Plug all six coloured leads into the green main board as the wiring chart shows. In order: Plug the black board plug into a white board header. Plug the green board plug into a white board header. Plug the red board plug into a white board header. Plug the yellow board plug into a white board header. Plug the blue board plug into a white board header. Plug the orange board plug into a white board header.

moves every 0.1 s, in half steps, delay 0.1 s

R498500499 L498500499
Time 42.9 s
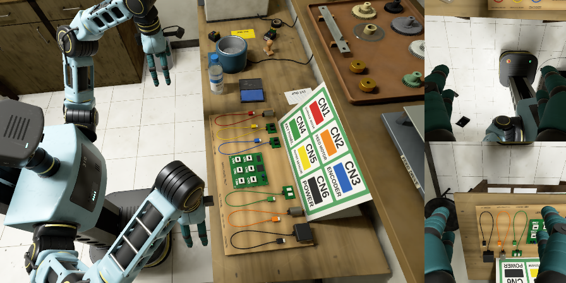C560 R480657286500600500491500600112t519434631i519566631m481566631r481434631e429637240 L451636399500600500510500400112t519566631i519434631m481434631r481566631e385618413

R498496499 L498496499
R498486499e501488503 L498486499e503488499
R497472501e502474501 L498472499e503474499
R497456501e502458501 L496456500e502456501
R496444500e501446503 L496444500e504446498
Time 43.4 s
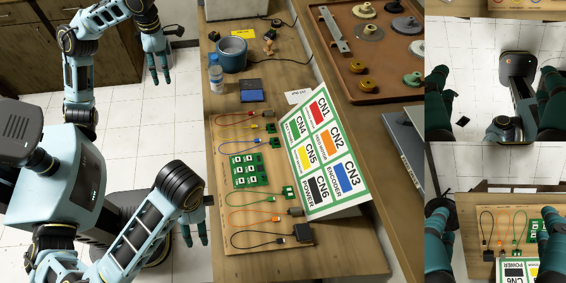C560 R480656286500600500491500600112t519434631i519566631m481566631r481434631e429636241 L451634399500600500510500400112t519566631i519434631m481434631r481566631e385616412

R497430498e500440507 L496430500e506440490
R498432499e500440507 L498432499e507440493
R498436499e501440506 L498436499e507442497
R498438499e502440504 L498438499e505442496
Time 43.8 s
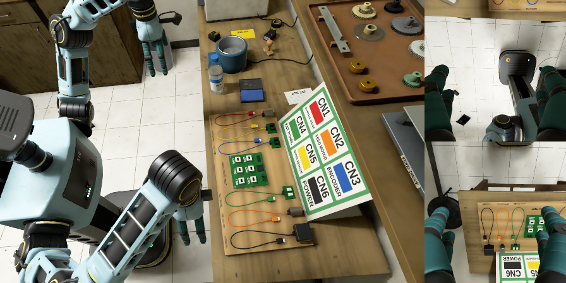C560 R480646286500600500491500600112t519434631i519566631m481566631r481434631e429627241 L450624399500600500510500400112t519566631i519434631m481434631r481566631e385607412

R497440501e501442503 L497440501e502440497
R497442501e502444501 L497442501e503444499
R497444501e502444501 L496444500e503446502
R498442499e501444503 L498442499e504444498
